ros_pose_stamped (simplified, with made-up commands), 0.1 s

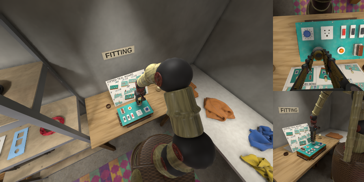R 505 119 112, 0 1 -100, -34 94 1, 33. Base. Camera 47 186 914, 59 -5 -80, -8 -100 0
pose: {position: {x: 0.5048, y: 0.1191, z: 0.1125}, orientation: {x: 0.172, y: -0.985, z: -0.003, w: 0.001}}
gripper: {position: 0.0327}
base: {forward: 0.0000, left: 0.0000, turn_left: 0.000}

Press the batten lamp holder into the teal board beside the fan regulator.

pose: {position: {x: 0.5046, y: 0.1185, z: 0.1099}, orientation: {x: 0.172, y: -0.985, z: -0.003, w: 0.001}}
gripper: {position: 0.0218}
base: {forward: 0.0001, left: 0.0000, turn_left: 0.000}
